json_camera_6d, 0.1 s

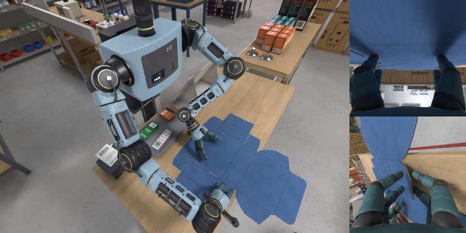R 200 316 682, 48 5 87, -50 83 23, 15, tips 19 -16 131, 19 16 131, -19 15 130, -19 -16 131. L 183 161 836, 61 78 14, 64 -59 48, 112, tips 19 66 131, 19 -66 131, -19 -66 131, -19 66 131. Base. Camera 1566, -6 -67 -74
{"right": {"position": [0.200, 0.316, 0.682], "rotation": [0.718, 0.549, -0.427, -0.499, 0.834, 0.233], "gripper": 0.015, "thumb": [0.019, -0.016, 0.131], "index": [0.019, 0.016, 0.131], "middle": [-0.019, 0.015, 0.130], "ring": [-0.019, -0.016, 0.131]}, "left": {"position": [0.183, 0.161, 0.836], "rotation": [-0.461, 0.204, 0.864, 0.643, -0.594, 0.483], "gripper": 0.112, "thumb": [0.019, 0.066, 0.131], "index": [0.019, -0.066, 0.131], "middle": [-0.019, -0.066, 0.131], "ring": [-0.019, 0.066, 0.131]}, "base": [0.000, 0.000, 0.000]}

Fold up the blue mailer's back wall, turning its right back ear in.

{"right": {"position": [0.206, 0.316, 0.684], "rotation": [0.828, 0.441, -0.345, -0.405, 0.897, 0.176], "gripper": 0.005, "thumb": [0.019, -0.011, 0.131], "index": [0.019, 0.011, 0.131], "middle": [-0.019, 0.016, 0.131], "ring": [-0.019, -0.011, 0.131]}, "left": {"position": [0.184, 0.168, 0.844], "rotation": [-0.464, 0.197, 0.864, 0.644, -0.594, 0.482], "gripper": 0.102, "thumb": [0.024, 0.061, 0.133], "index": [0.019, -0.064, 0.132], "middle": [-0.019, -0.066, 0.131], "ring": [-0.019, 0.066, 0.131]}, "base": [0.000, 0.000, 0.000]}
